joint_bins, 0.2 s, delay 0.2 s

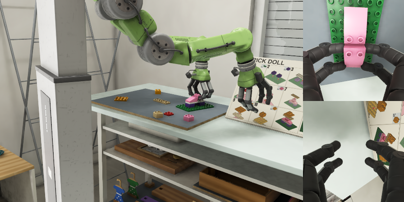R joints 10 -23 49 75 153 92 146, 523 -277 122, 40 -7 -92, 92 -4 40, 44, tips 18 -30 147, 18 30 146, -18 30 146, -18 -30 146. L joints -11 18 21 47 146 105 71, 568 112 53, 1 2 -100, -5 100 2, 26, tips 18 22 130, 18 -20 130, -18 -21 130, -18 21 130. Torso joints 790. Base. Camera -381 -1041 416, 49 83 -25, 86 -50 2

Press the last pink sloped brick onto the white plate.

128 128 128 128 128 128 128 89 128 128 128 128 128 128 128 128 128 128 128 128 128 127 128 129 128 127 128 23 128 128 128 128 128 128 128 128 128 128 128 128 128 128 128 128
